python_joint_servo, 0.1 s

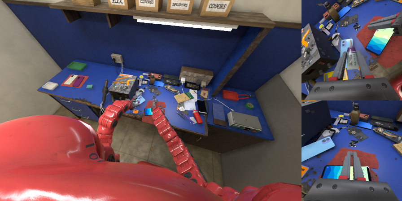R joints -51 5 15 21 -1 -16 -141, 661 131 58, 79 32 -53, 35 -94 -5, 6. L joints 23 1 19 33 50 -27 153, 584 267 114, 68 -11 -73, -45 -84 -29, 32. Torso joints 706. Camera 154 21 804, 57 16 -81, 28 -96 0
right.servo_j([-0.890, 0.084, 0.260, 0.360, -0.014, -0.271, -2.464])
right.gripper.move(0.006)
left.servo_j([0.400, 0.026, 0.325, 0.572, 0.867, -0.477, 2.662])
left.gripper.move(0.032)
torso.move(0.706)

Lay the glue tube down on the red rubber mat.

right.servo_j([-0.937, 0.101, 0.242, 0.303, -0.172, -0.217, -2.392])
right.gripper.move(0.000)
left.servo_j([0.257, 0.074, 0.263, 0.538, 0.741, -0.558, 2.835])
left.gripper.move(0.030)
